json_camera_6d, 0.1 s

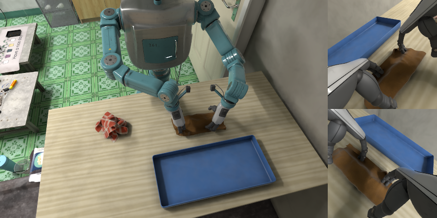R 77 52 964, 9 12 99, 25 96 -14, 78, tips 15 0 124, 21 93 125, 4 94 126. L 224 44 972, -24 13 96, 15 -97 17, 77, tips 15 0 124, 21 -93 126, 4 -92 125. Base. Camera 877, -2 -54 -84
{"right": {"position": [0.077, 0.052, 0.964], "rotation": [0.963, -0.264, -0.057, 0.254, 0.957, -0.139], "gripper": 0.078, "thumb": [0.015, 0.000, 0.124], "index": [0.021, 0.093, 0.125], "middle": [0.004, 0.094, 0.126]}, "left": {"position": [0.224, 0.044, 0.972], "rotation": [-0.960, -0.184, -0.211, 0.149, -0.974, 0.172], "gripper": 0.077, "thumb": [0.015, 0.000, 0.124], "index": [0.021, -0.093, 0.126], "middle": [0.004, -0.092, 0.125]}, "base": [0.000, 0.000, 0.000]}

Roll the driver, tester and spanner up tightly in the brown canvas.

{"right": {"position": [0.076, 0.062, 0.961], "rotation": [0.963, -0.264, -0.057, 0.254, 0.957, -0.141], "gripper": 0.078, "thumb": [0.015, 0.000, 0.124], "index": [0.021, 0.093, 0.125], "middle": [0.004, 0.094, 0.126]}, "left": {"position": [0.226, 0.053, 0.968], "rotation": [-0.961, -0.182, -0.210, 0.147, -0.974, 0.173], "gripper": 0.078, "thumb": [0.015, 0.000, 0.124], "index": [0.021, -0.094, 0.126], "middle": [0.004, -0.093, 0.125]}, "base": [0.000, 0.000, 0.000]}
